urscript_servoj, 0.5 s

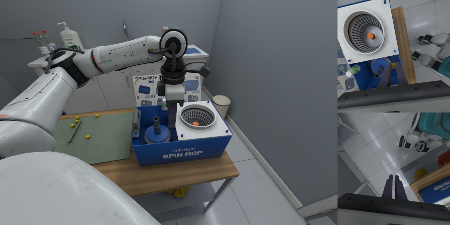R joints 115 64 -88 118 -68 105 -128, 361 -279 310, 0 2 -100, -7 100 2, 9. L joints 95 51 -78 111 -81 104 10, 413 221 248, -1 0 -100, -79 -62 1, 17. Torso joints 389. Base. Head 34 40. Camera 140 48 567, 63 43 -65, 56 -83 0
servoj([2.0097, 1.1230, -1.5438, 2.0508, -1.1845, 1.8371, -2.2275]) # right
rq_move(238) # right
servoj([1.6580, 0.8818, -1.3700, 1.9377, -1.4102, 1.8080, 0.1781]) # left
rq_move(222) # left
set_torso([0.389])
set_base([0.000, 0.000, 0.0000])
set_head([0.5990, 0.7012])

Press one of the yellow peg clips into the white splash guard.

servoj([2.0029, 1.1253, -1.5489, 2.0567, -1.1938, 1.8294, -2.2200]) # right
rq_move(236) # right
servoj([1.7035, 0.8280, -1.4048, 1.8832, -1.3908, 1.8009, 0.1807]) # left
rq_move(240) # left
set_torso([0.393])
set_base([0.000, 0.000, 0.0002])
